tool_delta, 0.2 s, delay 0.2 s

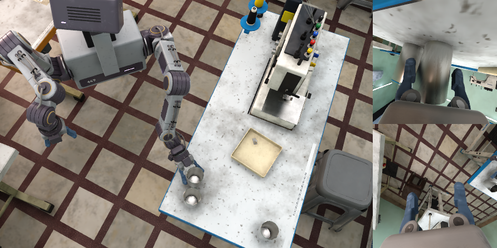R -391 1055 439, 0 100 0, 93 0 37, 72. L 61 1379 410, 50 54 -68, 81 0 59, 72. Camera 1429, 2 90 43, 100 -2 0

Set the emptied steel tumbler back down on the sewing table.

R500500500 L497500456
